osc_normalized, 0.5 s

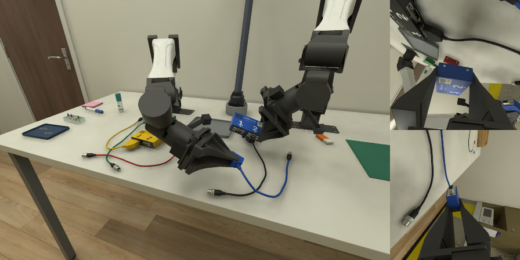R 513 79 887, 10 91 -40, -15 41 90, 15. L 336 134 883, -14 -74 -65, 96 6 -27, 60. Camera 868 135 1138, -83 -34 -44, -36 93 -2

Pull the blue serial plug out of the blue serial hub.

[0.121, -0.037, -0.075, 0.001, -0.025, -0.018, 0.86, 0.262, -0.058, -0.120, 0.336, -0.177, -0.009, -0.32]
